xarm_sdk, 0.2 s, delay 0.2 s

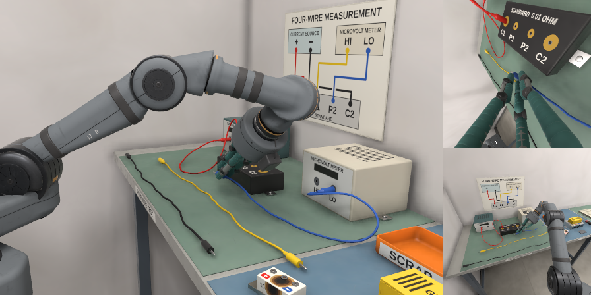R 589 -164 53, 32 69 -65, 64 -66 -39, 14. Base. Camera -175 -633 333, 82 51 -24, 53 -85 0
arm.set_servo_cartesian([588.6, -163.8, 52.5, -149.2, -40.8, 22.9])
arm.set_gripper_position(95)
base.move(0.0, 0.0, 0.0)

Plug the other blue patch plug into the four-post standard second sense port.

arm.set_servo_cartesian([593.4, -169.9, 69.0, -157.5, -37.6, 30.5])
arm.set_gripper_position(0)
